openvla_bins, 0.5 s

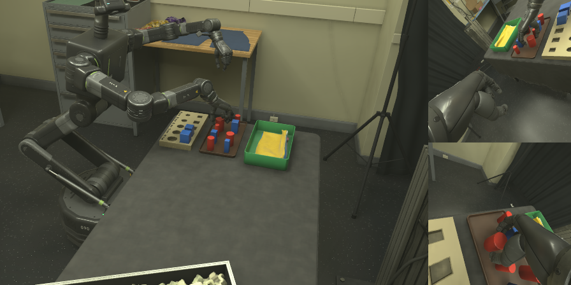R 28 -99 1893, -4 86 51, 89 -20 41, 52, tips 15 13 124, 24 80 125, 7 80 125, -10 40 66, -22 39 60. L 37 -392 2129, -4 86 51, -64 -41 65, 16, tips 15 -25 124, 16 -68 126, 6 -44 74, -10 -40 66, -21 -39 60. Base. Camera 932, 4 -86 -51

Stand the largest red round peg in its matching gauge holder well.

128 128 128 128 128 128 103 128 134 128 128 122 128 128 122 128 128 128 128 128 128 128 128 128 128 128 128 128 43 128 128 128 128 128 128 128 128 128 128 128 128 128 128 128 128 128 128
